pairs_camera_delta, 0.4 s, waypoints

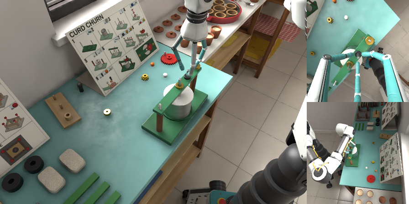R 128 -118 837, 0 65 76, 88 37 -31, 31, tips 0 -21 199, 20 10 199, -19 10 199. Base. Camera 1556, 0 -65 -76

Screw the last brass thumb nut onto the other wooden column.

position x=-63 y=-5 z=-21 rotation rx=-0.3 ry=-16.6 rz=-19.4 grip=+4 thumb thumb_x=+0 thumb_y=-3 thumb_z=+0 index index_x=+1 index_y=+1 index_z=+0 middle middle_x=-2 middle_y=+1 middle_z=+0 | base forward=+0 left=+0 turn_left=+0.0
